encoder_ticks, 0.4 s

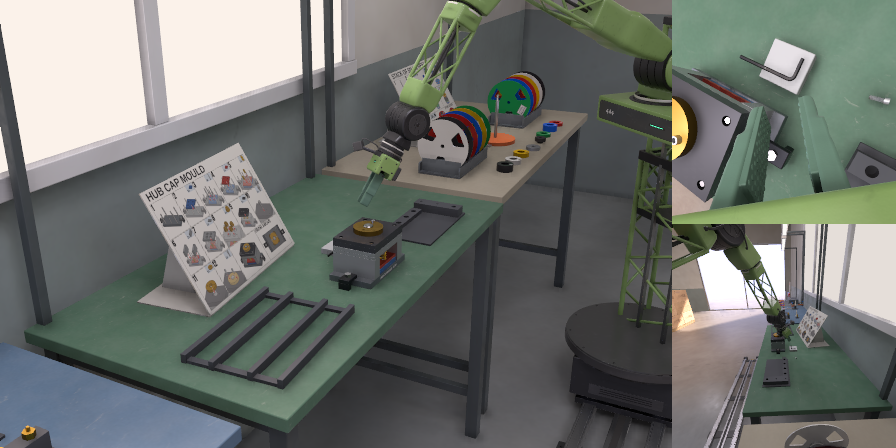R joints -7 59 89 -1 -2 21, 1084 125 117, 55 7 -83, -17 -97 -19, 26. Torso joints 816. Base. Camera 1748 1817 788, -31 -88 -37, -94 34 -2
1969,2725,3060,2034,2026,2291,26,816,0,0,2048

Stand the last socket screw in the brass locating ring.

1990,2726,3121,1930,1861,2044,26,816,0,0,2048
